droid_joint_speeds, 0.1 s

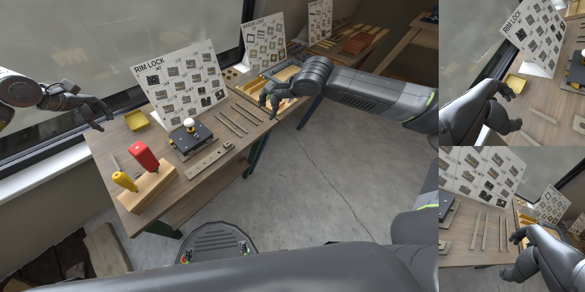R joints 96 60 -92 109 64 -62 49, 529 -249 166, 1 1 -100, 99 14 1, 62, tips 15 8 124, 24 85 126, 7 85 125, -10 41 66, -21 39 60. L joints 66 67 -51 100 73 -72 28, 517 354 173, -8 -12 -99, -100 5 8, 46, tips 15 -17 124, 23 -77 125, 6 -77 126, -10 -40 66, -22 -39 59. Torso joints 259. Base. Head -7 51. Camera 102 -8 557, 57 -7 -82, -11 -99 1

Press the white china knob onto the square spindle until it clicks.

[0.00, 0.37, 0.06, -0.10, 0.06, -0.06, -0.21, 0.36, 0.000, 0.000, 0.000, 0.000, 0.000, 0.000, 0.000, 0.000, 0.000, 0.000, 0.000, 0.000, 0.000, 0.000, 0.000, 0.00, -0.01, 0.00, -0.01, 0.00, 0.00, -0.01, 0.52, 0.000, 0.000, 0.000, 0.000, 0.000, 0.000, 0.000, 0.000, 0.000, 0.000, 0.000, 0.000, 0.000, 0.000, 0.000, 0.001, 0.000, 0.000, 0.00, 0.00, 0.00]
